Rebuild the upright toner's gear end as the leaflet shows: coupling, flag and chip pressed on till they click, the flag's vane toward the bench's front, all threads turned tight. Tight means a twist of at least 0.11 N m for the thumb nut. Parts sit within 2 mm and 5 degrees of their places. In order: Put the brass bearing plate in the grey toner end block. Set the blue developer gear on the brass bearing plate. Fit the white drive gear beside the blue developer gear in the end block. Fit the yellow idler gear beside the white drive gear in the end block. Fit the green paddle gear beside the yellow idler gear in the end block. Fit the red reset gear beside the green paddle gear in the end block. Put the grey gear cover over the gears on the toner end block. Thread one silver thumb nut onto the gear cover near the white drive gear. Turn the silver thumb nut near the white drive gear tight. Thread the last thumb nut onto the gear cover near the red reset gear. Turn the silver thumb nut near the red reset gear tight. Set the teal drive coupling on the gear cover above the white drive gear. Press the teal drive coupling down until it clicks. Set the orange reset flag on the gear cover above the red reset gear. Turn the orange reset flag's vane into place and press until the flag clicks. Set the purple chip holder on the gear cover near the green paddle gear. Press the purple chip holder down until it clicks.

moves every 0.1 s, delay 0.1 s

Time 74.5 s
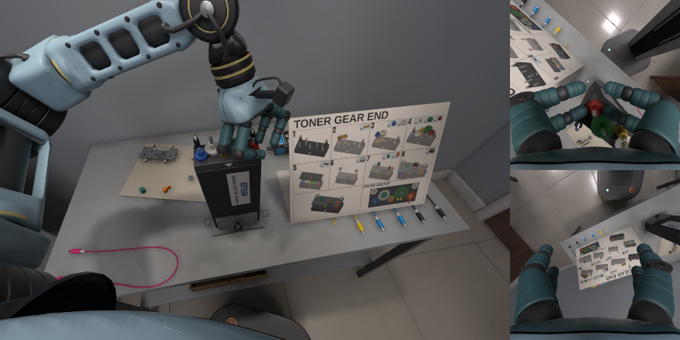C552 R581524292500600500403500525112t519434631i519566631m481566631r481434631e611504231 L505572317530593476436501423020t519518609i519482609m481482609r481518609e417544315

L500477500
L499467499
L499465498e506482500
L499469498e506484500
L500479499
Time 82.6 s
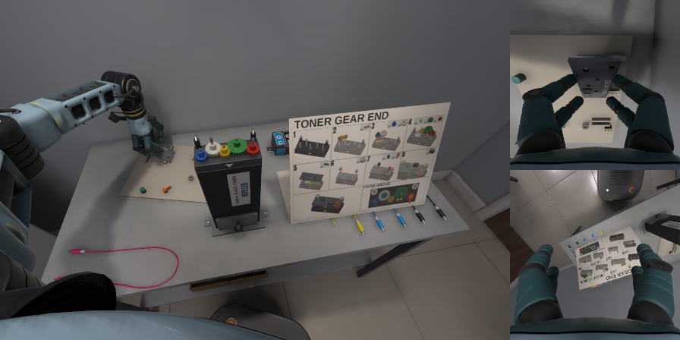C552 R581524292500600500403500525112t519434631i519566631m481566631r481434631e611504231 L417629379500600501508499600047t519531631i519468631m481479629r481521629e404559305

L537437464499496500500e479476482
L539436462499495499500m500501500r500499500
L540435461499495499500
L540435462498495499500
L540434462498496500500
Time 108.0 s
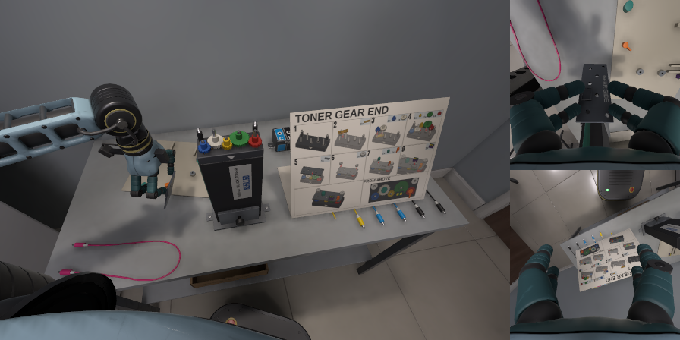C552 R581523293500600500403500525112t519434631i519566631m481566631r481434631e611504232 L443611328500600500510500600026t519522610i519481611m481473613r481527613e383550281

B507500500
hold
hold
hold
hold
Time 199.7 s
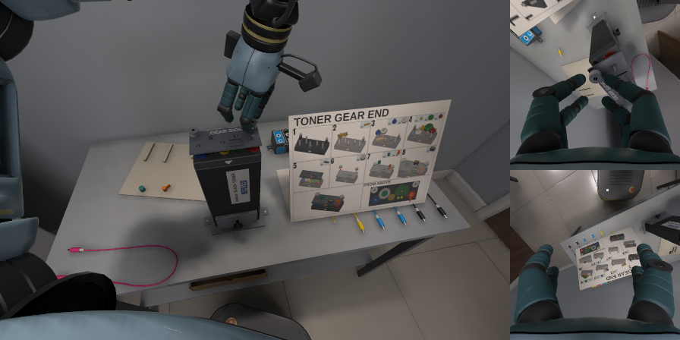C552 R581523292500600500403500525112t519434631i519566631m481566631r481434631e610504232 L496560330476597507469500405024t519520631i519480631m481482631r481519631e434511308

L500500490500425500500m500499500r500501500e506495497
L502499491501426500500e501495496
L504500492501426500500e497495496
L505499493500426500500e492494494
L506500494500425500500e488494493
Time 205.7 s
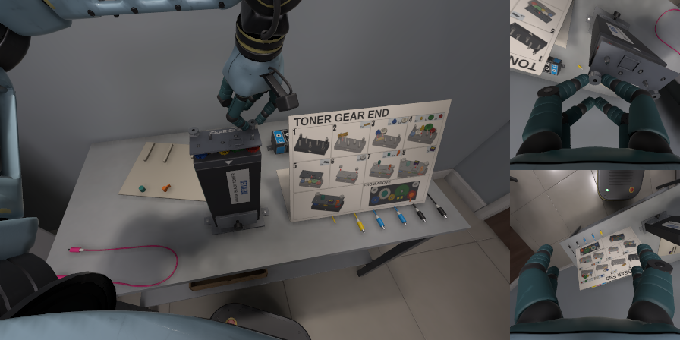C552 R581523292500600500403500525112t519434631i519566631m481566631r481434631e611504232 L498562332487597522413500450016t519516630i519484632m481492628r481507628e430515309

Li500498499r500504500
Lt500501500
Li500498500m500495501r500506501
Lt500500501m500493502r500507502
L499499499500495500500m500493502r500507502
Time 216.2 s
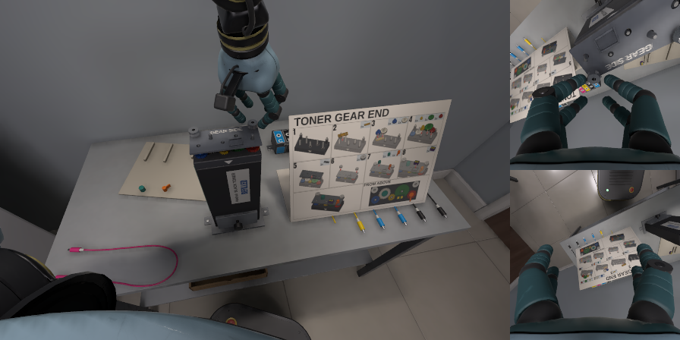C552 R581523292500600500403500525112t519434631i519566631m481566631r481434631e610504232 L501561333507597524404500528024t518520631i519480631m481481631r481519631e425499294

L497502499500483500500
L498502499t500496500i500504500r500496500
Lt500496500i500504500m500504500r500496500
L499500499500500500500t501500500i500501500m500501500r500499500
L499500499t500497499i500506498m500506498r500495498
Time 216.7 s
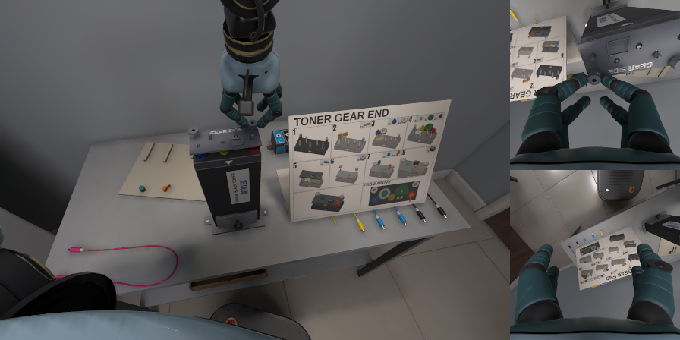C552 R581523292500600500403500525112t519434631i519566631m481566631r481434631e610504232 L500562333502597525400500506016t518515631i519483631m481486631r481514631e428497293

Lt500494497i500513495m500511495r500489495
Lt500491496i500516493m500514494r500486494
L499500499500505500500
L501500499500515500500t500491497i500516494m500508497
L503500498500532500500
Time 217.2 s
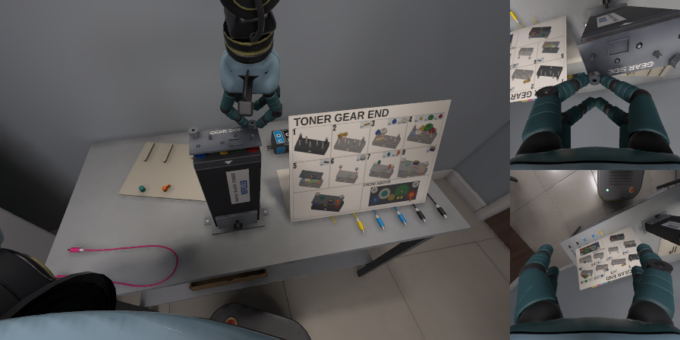C552 R581523292500600500403500525112t519434631i519566631m481566631r481434631e610504232 L500562333503597525401500512013t519514630i519485630m481495628r481507628e427497293

L505499497500551500500
L505499495500565500500
L505500494500572499500
L504500492500574499500e483529518
L502500491500575499500e490527517
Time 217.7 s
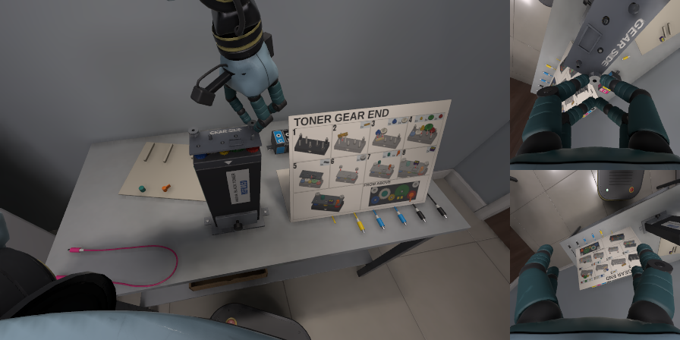C552 R581523292500600500403500525112t519434631i519566631m481566631r481434631e610504232 L503562331520597515439500579012t519514630i519485631m481495628r481507628e420505298

L500500490500575500500
L498500490500575500500
L496500491500575500500
L494500491500575499500
L493500492500575499500e520514516
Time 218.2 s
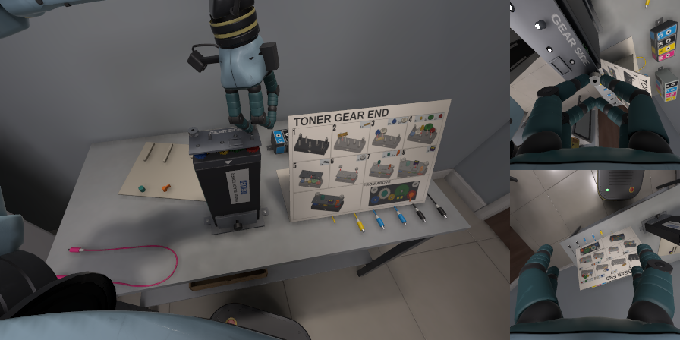C552 R581523292500600500403500525112t519434631i519566631m481566631r481434631e610504232 L504562327523597489544500590012t518514630i519486631m481495628r481507628e419516306

L492500494500575500500e523510514
L491499496500575500500e526507513
L490499497500575500500e526507512
L490500499500574500500e525507510
L490500501500574500500e523495503
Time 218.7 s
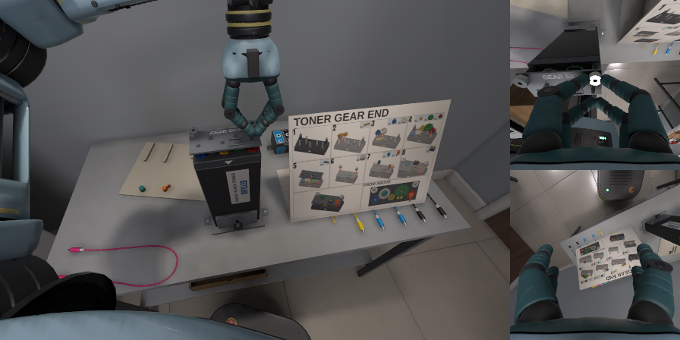C552 R581523292500600500403500525112t519434631i519566631m481566631r481434631e610504232 L500562325500597474600500500012t518514631i519486631m481495628r481507628e428521312

L491500503500575500500e521482495
L492499505500575501500e517473489
L493499506500575500500e513476489
L495499507500575500500e507480489
L496500508500575500500e501490494
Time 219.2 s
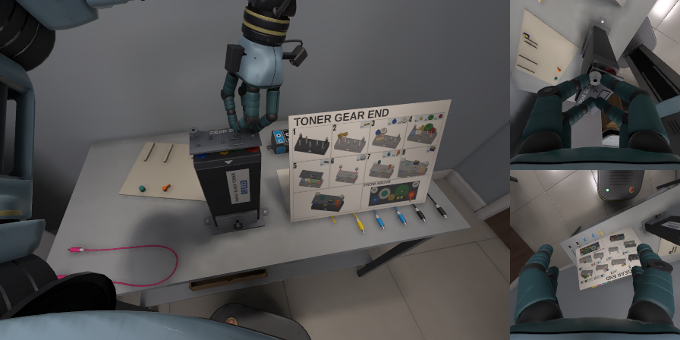C552 R581523292500600500403500525112t519434631i519566631m481566631r481434631e610504232 L496562327476597491534499406012t519514631i519486631m481495628r481507628e436513310

L498500508501575500500e495498498
L500499508500574500500e490505501
L502499507500574500500e486508502
L503499506500567500500e485509502
L503499504500553500500e486508502
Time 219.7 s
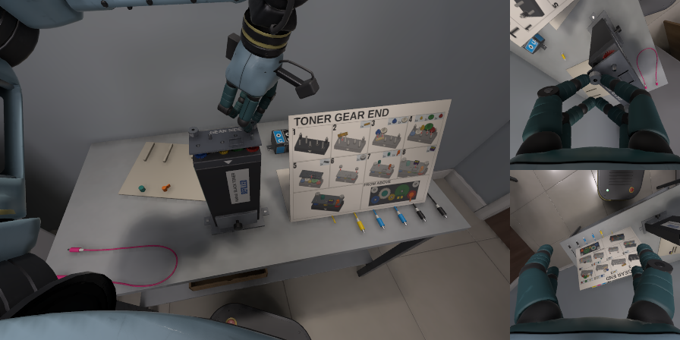C552 R581523292500600500403500525112t519434631i519566631m481566631r481434631e610504232 L497562331480597516439500421012t519514630i519486631m481495628r481507628e433513309

L502499502500534500500t500495498i500507497m500504498r500496498
L500499500500517500500t500501500i500501500m500501500r500501500
Lt500502500i500498500m500498500r500502500
Lt500504500i500497500m500496500r500504500
Lt500504500i500497499m500496500
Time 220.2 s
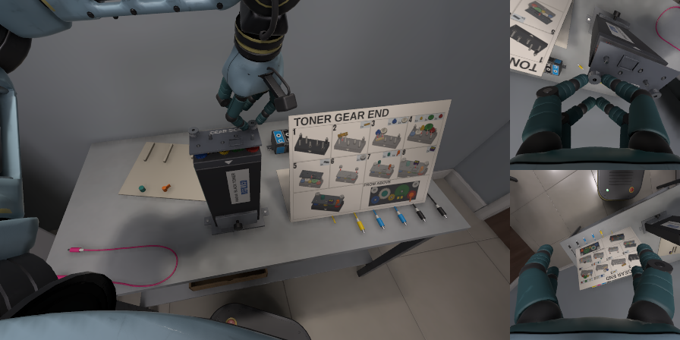C552 R581523292500600500403500525112t519434631i519566631m481566631r481434631e610504232 L498562332487597523413500451017t519516631i519483631m481494628r481509628e429515310

Lt500502500
Li500499500m500494501r500504501
Lm500492502r500506502
L499499499500495500500t500501500m500492502r500506502
L498498498500485500500i500499500r500505502
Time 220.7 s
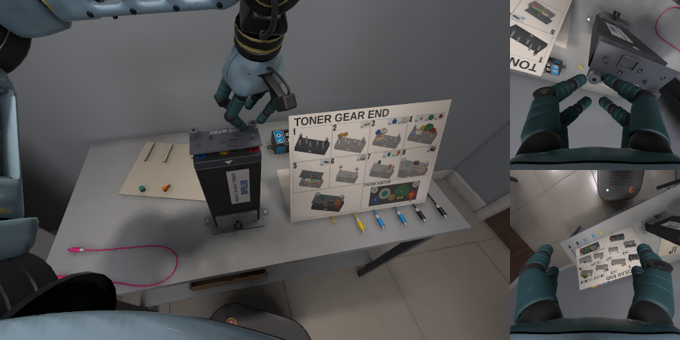C552 R581523292500600500403500525112t519434631i519566631m481566631r481434631e610504232 L498562332487597522413500451022t519519631i519481631m481486630r481515629e429515310

L497497497500469500500m500496501
L496497495500450500500r500503501e515491498
L495497493500435500500e517490497
L496498491500428500500e516491497
L497498490501426500500e512493498
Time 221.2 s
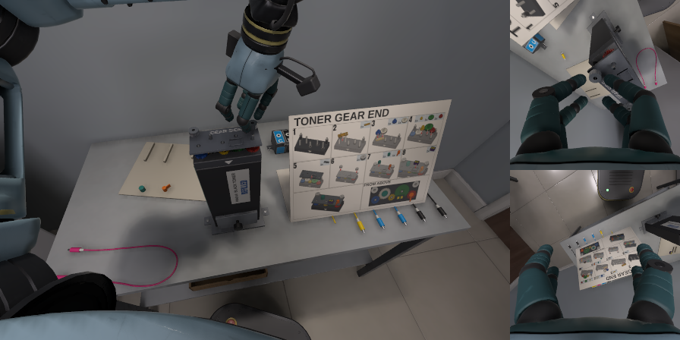C552 R581523292500600500403500525112t519434631i519566631m481566631r481434631e610504232 L496561331477597510458500409024t519520631i519480631m481481631r481519631e434513309

L499499490500426500500e508495498
L500499491500426500500e503495497
L502500491500426500500e499496497
L504500492500425500500e494495496
L506500494500425500500e490494494
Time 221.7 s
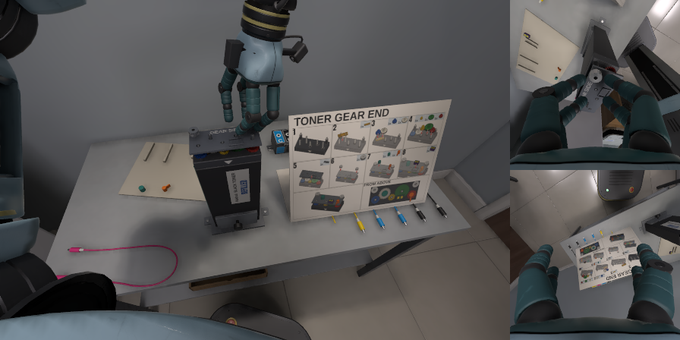C552 R581523292500600500403500525112t519434631i519566631m481566631r481434631e610504232 L497560326480597484563500422024t519520631i519480631m481481631r481520631e436510308

L507499496500426500500e487493492
L507499497500426500500e484492490
L507499499500426500500e482490487
L508499500500425500500e481488484
L507499502500426500500e482486482
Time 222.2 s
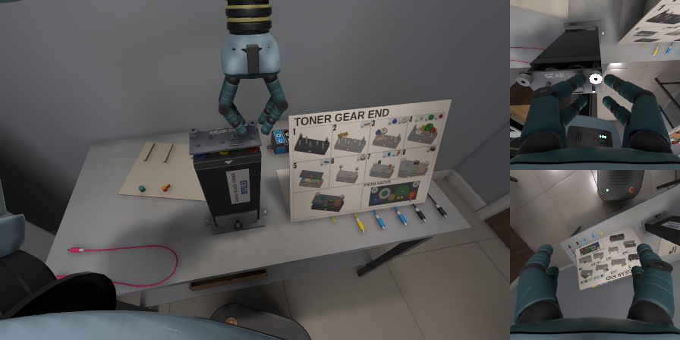C552 R581523292500600500403500525112t519434631i519566631m481566631r481434631e610504232 L501561325506597475598500522024t519520631i519480631m481481631r481520631e431507304

L506499504500426500500e481490484
L504499506500426500500e481495487
L503499507500425500500e482499491
L501499508500425500500e486499492
L500500508500426499500e491499494
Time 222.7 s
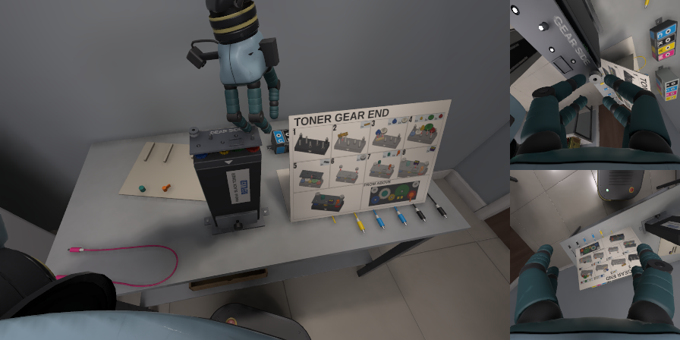C552 R581523292500600500403500525112t519434631i519566631m481566631r481434631e611504232 L504561328525597497513500599024t519520631i519480631m481481631r481520631e421503297

L498500507500426500500e497497494
L497499507500426500500e503495496
L495499506500425500500e510492497
L493500505501425500500e517487494
L493501503501433500500e521483491
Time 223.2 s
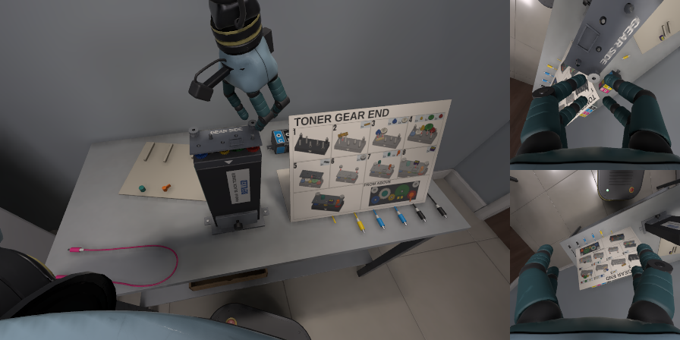C552 R581523292500600500403500525112t519434631i519566631m481566631r481434631e611504232 L502561332514597521417500556024t519520631i519480631m481481631r481520631e423500294

L494502501501448500500e521484490
L496502500500466500500t500496500i500504500m500504500r500496500
L497503499500483500500
Lt500496500i500504500m500504500r500496500
Lt500496500i500504500m500504500r500496500
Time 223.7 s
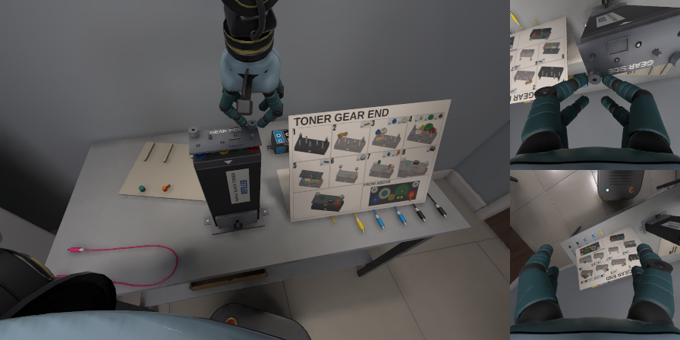C552 R581523292500600500403500525112t519434631i519566631m481566631r481434631e610504232 L500562333502597526400500508017t519516631i519483631m481484631r481516631e429496292

Lt500498500i500501500m500502500r500498500
L499500499500500500500t500498499i500506498m500505498r500495498
Lt500494497i500513495m500510496r500490496
Lt500491496i500517493m500514494r500486494
L499500499500505500500
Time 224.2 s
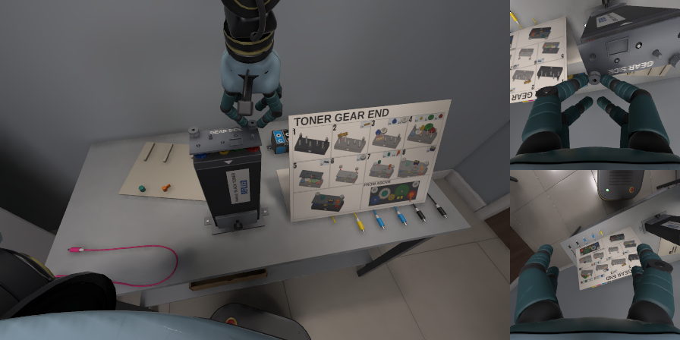C552 R581523292500600500403500525112t519434631i519566631m481566631r481434631e610504232 L500562333502597526400500508013t519514630i519485631m481493628r481507628e429496292

L500500499500514500500t500491497i500516494r500492497
L502500498500530500500
L504500497500548499500
L505500495500562499500
L505499494500568499500
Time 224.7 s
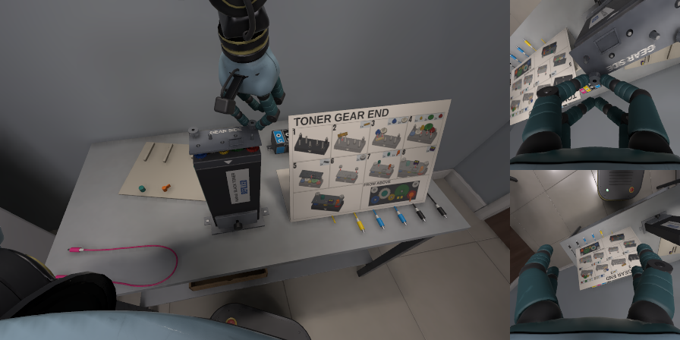C552 R581523292500600500403500525112t519434631i519566631m481566631r481434631e610504232 L502562333512597523411500546013t519514630i519485631m481494628r481506628e425499294

L504500493500570500500e484528518
L503500492500570500500e490526518
L501500491500571500500e496524518
L499500491500571500500e502522518
L498500491500571499500
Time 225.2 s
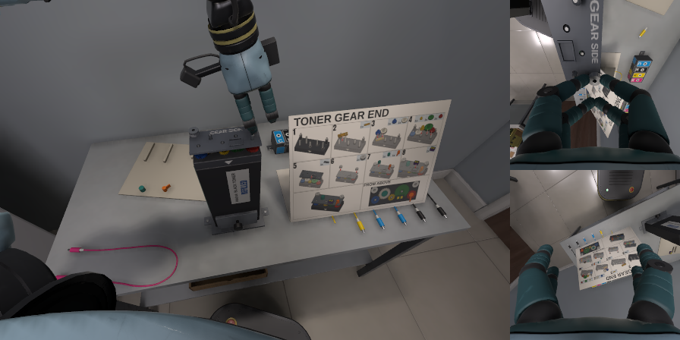C552 R581523292500600500403500525112t519434631i519566631m481566631r481434631e611504232 L504562329525597498505500600012t519514630i519485631m481494628r481506628e418513303

L496500491500571499500
L494500492500571499500
L493500493500571500500
L492500494500571500500e523509513
L491500496500571500500e524506511
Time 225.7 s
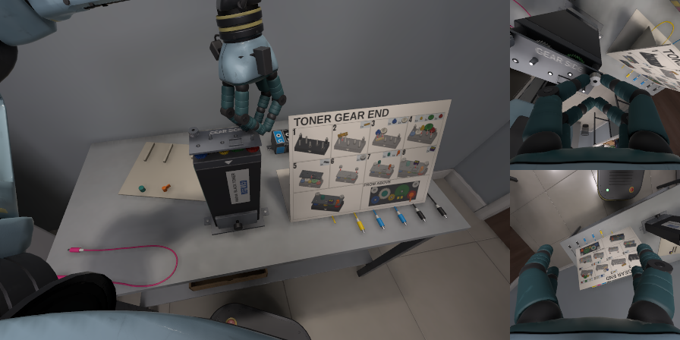C552 R581523292500600500403500525112t519434631i519566631m481566631r481434631e610504232 L502562325511597477590500545012t519514630i519486631m481494628r481506628e425519310

L491500498500571500500
L490500499500570500500
L491500501500570500500e520495502
L491499503500570500500e518482495
L492499503500563500500e514477491
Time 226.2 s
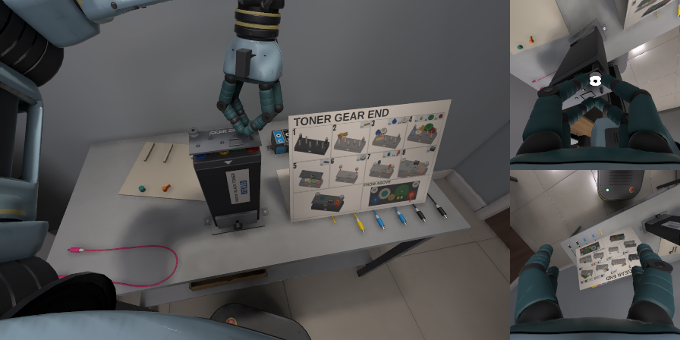C552 R581523292500600500403500525112t519434631i519566631m481566631r481434631e610504231 L498562325488597477588500453012t519514630i519486631m481494628r481506628e432521313

L494499503500550500500e509483492
L496500502500532500500t500495498i500507497m500504498r500497498e505490495
L497499501500517500500t500501500i500501500m500499500r500499500e503495497
Lt500502500i500498500m500498500r500502500
Lt500504500i500496500m500496500r500504500
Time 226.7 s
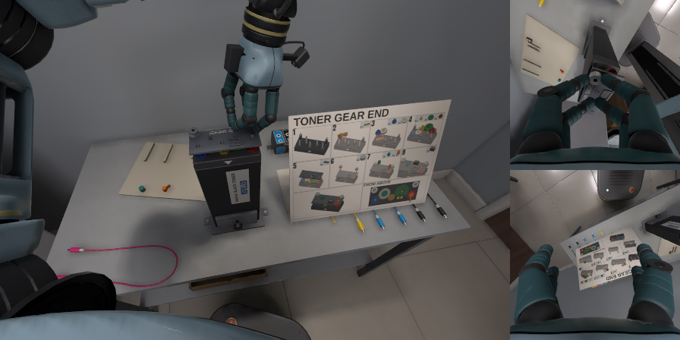C552 R581523292500600500403500525112t519434631i519566631m481566631r481434631e610504232 L496562327477597488547500412016t519516631i519485631m481492628r481507628e436514310

hold
hold
Lm500494502r500507502
Lt499500500i500499500m500493502r500508502
L499499499500495500500i500499500m500493502r500507502
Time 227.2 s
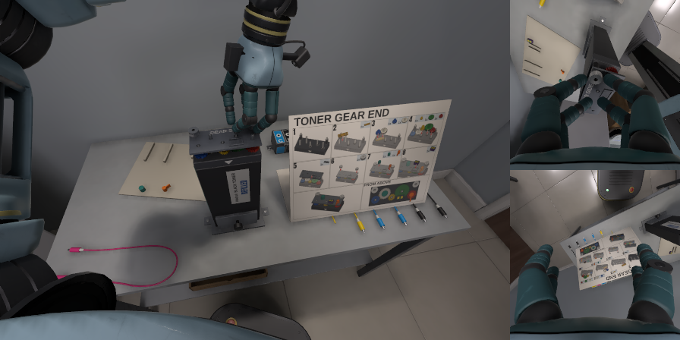C552 R581523292500600500403500525112t519434631i519566631m481566631r481434631e610504232 L496562327477597488547500412022t519519631i519482631m481488629r481513629e436514310

L500498498500486500500m500495502r500505502
L501497497500470500500i500499500m500496501r500503501
L503497495500452500500t500501501e495495496
L505497495500439500500e491494494
L506498495500433500500r500501500e487493493
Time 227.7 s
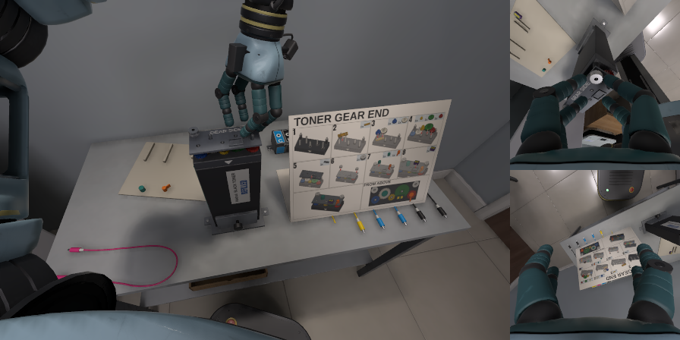C552 R581523292500600500403500525112t519434631i519566631m481566631r481434631e610504232 L498561326485597478583500445024t518520631i519480631m481481631r481519631e435512309

L506499496500438500500e485494493
L505500497500451500500
L503500499500468500500
L501501499500484500500
hold
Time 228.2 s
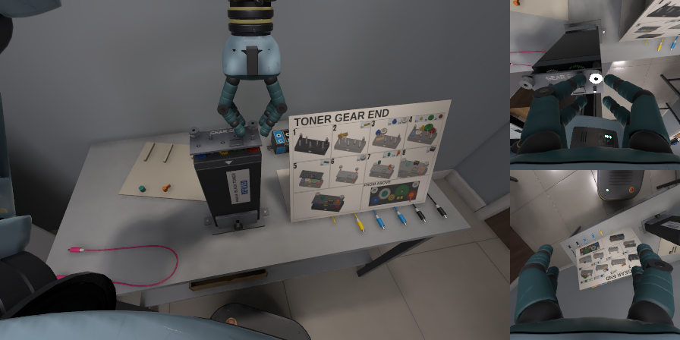C552 R581523292500600500403500525112t519434631i519566631m481566631r481434631e611504232 L500561325502597474600500508024t518520632i519480631m481480631r481520631e430511307

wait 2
L500499499
Lt500494499i500505500m500504500r500495500
hold
Lt500494500i500505500
Lt500501500i500505500m500504500r500495500
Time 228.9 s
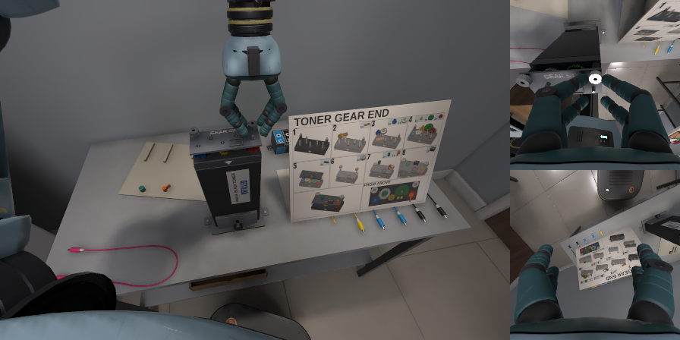C552 R581523292500600500403500525112t519434631i519566631m481566631r481434631e611504232 L501561325502597474600500509016t518516631i519484631m481483631r481516631e430511307

Lt500501500i500501500m500504500r500495500
hold
Lm500504501r500495500
Lm500504501r500495500
Lm500504500r500495500
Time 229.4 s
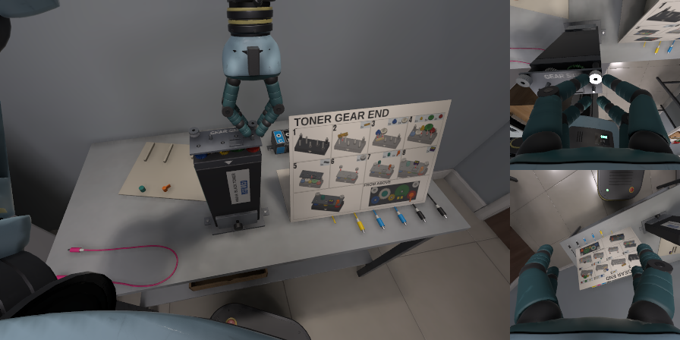C552 R581523292500600500403500525112t519434631i519566631m481566631r481434631e611504232 L501561325502597474600500509016t518517631i519485631m481488631r481510631e430511307

Lm500506500r500495500
Lm500506500
Lt500495498i500508497m500507497r500494497
Lt500487495i500520491m500517490r500483490
Lt500481491i500529484m500526482r500473482
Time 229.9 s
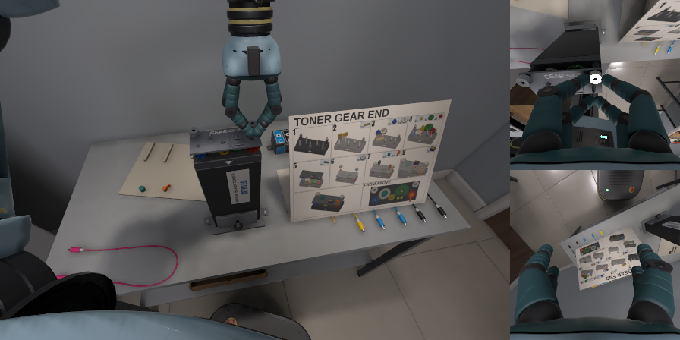C552 R581523292500600500403500525112t519434631i519566631m481566631r481434631e611504232 L501561325502597474600500509013t518515631i519486631m481493631r481506631e430511307

Lt500481491i500530483m500528481r500472481
Lt500485494i500525487m500525484r500475484
Lt500487494i500522488m500526483r500474483
Li500523486m500527482r500473481
Lt500486493i500524486
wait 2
L499502499500509499500
L498502499500517499500
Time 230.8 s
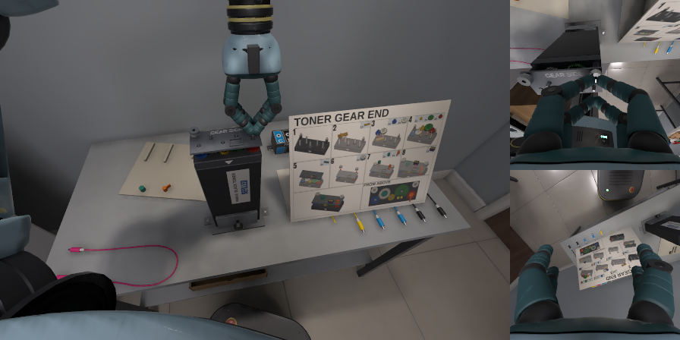C552 R581523292500600500403500525112t519434631i519566631m481566631r481434631e611504232 L501561325502597474600500509001t518509628i519493629m481494630r481504630e430510307

L497502499500524500500
L497502499500525500500
L497502500500526500500
L496502500499526500500e507502503
L497502500499526500500
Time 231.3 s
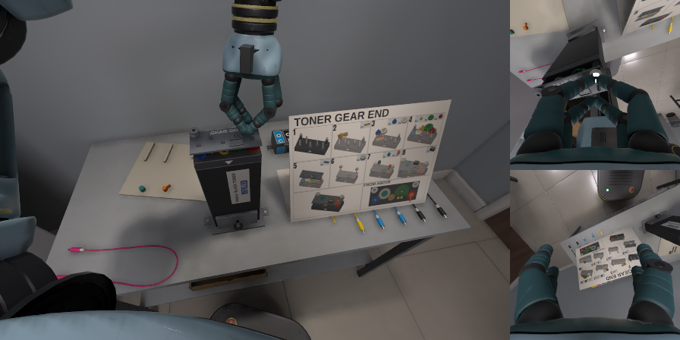C552 R581523292500600500403500525112t519434631i519566631m481566631r481434631e611504232 L499560325494597476597500476001t518509628i519492629m481494630r481504630e432512308

L497502500499525500500
L498502500500518500500
hold
hold
hold
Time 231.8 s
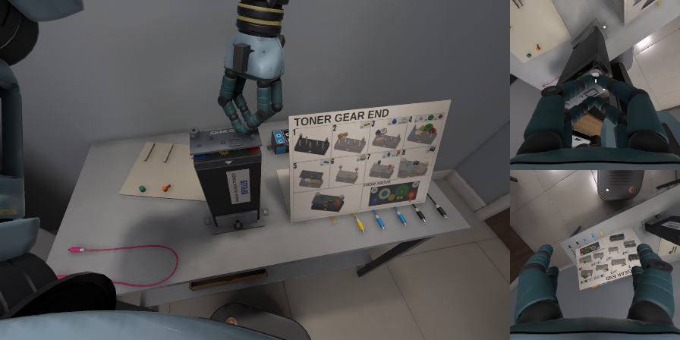C552 R581523292500600500403500525112t519434631i519566631m481566631r481434631e611504232 L498561325487597478587500451001t519509628i519492629m481494630r481504630e434512309

L499502499499508500500
L498502500499515500500
L497502500499521500500
L497502500500522500500
L497502501500523500500
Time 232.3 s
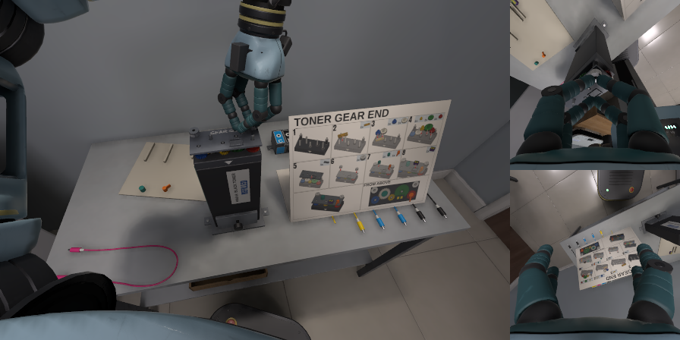C552 R581523292500600500403500525112t519434631i519566631m481566631r481434631e611504232 L497561326483597481576500435001t519509628i519492629m481494630r481504630e435513310

L498502501500521500500
L498502500499516500500
hold
hold
hold
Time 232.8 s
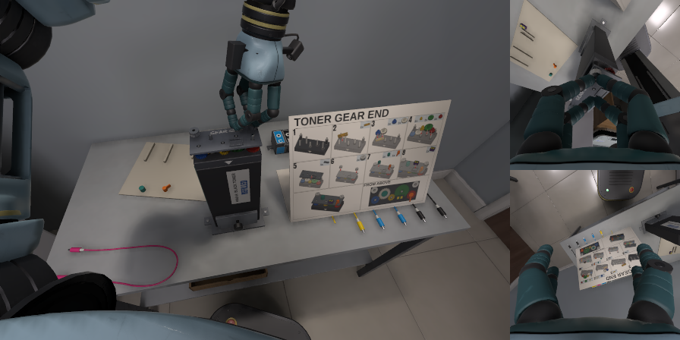C552 R581523292500600500403500525112t519434631i519566631m481566631r481434631e611504232 L497560326480597484562500422001t519509628i519492629m481494630r481504630e436514310

hold
L499500499500500500500
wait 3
Lt499487493i500523486m500526483r500474483
Lt499494497i500512493m500514491r500487491
Lt499505501i500496500m500495499r500506499
Lt499510503i500488502m500485501r500516501
Lt500511503i500486503r500515502
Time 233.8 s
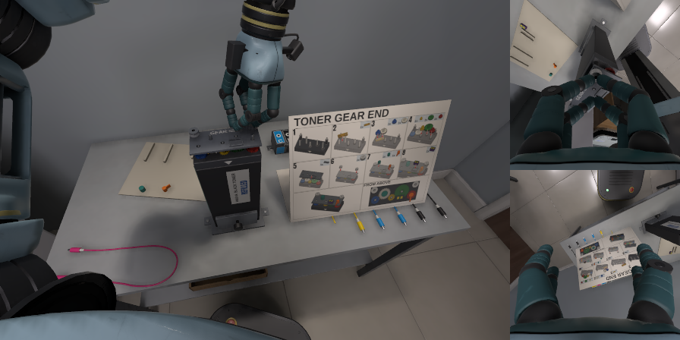C552 R581523292500600500403500525112t519434631i519566631m481566631r481434631e611504232 L497560326480597484562500422002t519510628i519492629m481493630r481506629e436514310

Lt500510503i500486503
Lt500503501i500495501
Lr500502500
Lt500499500i500502500
Lt500499499m500501500r500499500
L499499499500501500500r500499500
hold
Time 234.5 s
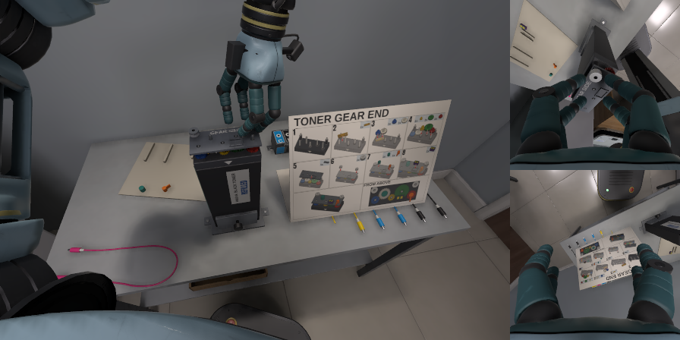C552 R581523292500600500403500525112t519434631i519566631m481566631r481434631e611504232 L497561326480597484562500422024t518520631i519480631m481480631r481520631e436514310

hold
hold
L497489499
L492479500e497490493
L473476504e481485486
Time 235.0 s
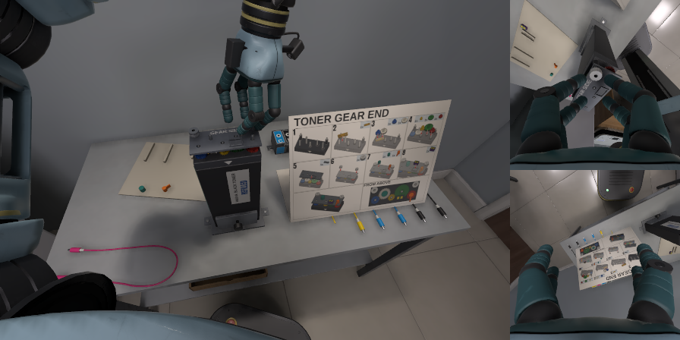C552 R581523292500600500403500525112t519434631i519566631m481566631r481434631e610504231 L496559326479597484561500421023t518520631i519480631m481481631r481519631e436514310

L451482507501499499500i500499500m500499500r500501500e463485480
L431489511501499498500e446495478
L420495512501499498500t500501500e438507478
L415503513501500498500m500499500r500501500e437519479
L416513513501500499500e440528479
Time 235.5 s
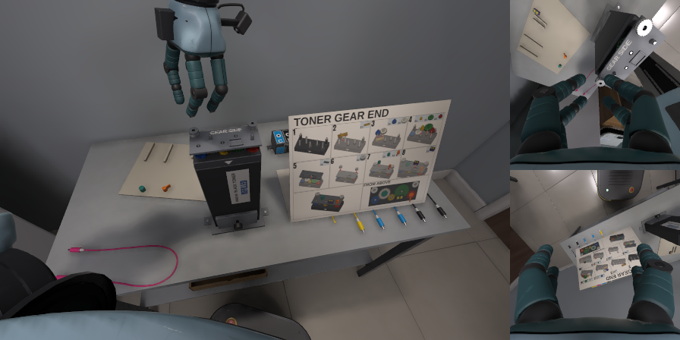C552 R581523292500600500403500525112t519434631i519566631m481566631r481434631e611504232 L473553330482597485562499422025t518520631i519480631m481480631r481520631e420510302

L421528513502499499500e445535479
L428541511e451540479
L438556510502499500500e458542480
L447565508502500499500e465542480
L454572507
